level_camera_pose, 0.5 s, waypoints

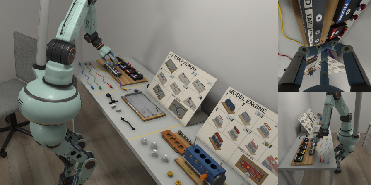R -103 721 1701, 70 71 -11, 72 -69 8, 3, tips 0 -5 144, 11 5 146, -11 5 145. Base. Camera 807, 5 48 87, 100 -9 0
R474680675570571489572431508003t500500500i500500500m500500500 B500500500

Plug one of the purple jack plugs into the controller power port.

R474681675570571490572431508005t500501500i475495484m525495485
